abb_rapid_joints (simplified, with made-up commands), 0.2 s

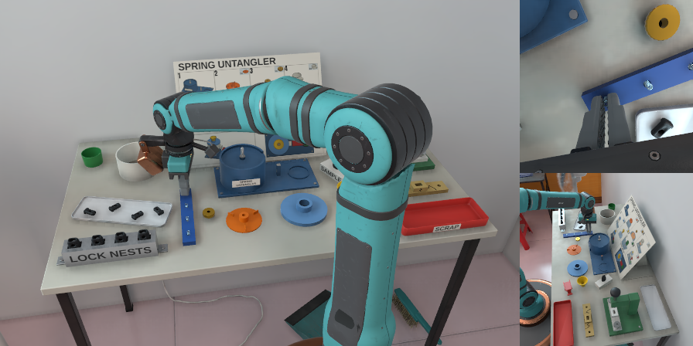R joints -22 -2 115 0 66 -46, 573 202 30, 0 0 -100, -93 38 0, 6. Base. Camera -351 371 771, 74 -30 -60, -38 -93 0
MoveAbsJ [-21.5,-1.6,115.4,0.1,66.3,-46.2], v10, fine, tool0;
g_MoveTo 5.8;
Set_base [0.0,0.0,0.0];

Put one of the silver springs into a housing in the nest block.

MoveAbsJ [-21.7,-2.1,114.3,0.1,67.9,-46.0], v40, fine, tool0;
g_MoveTo 6.6;
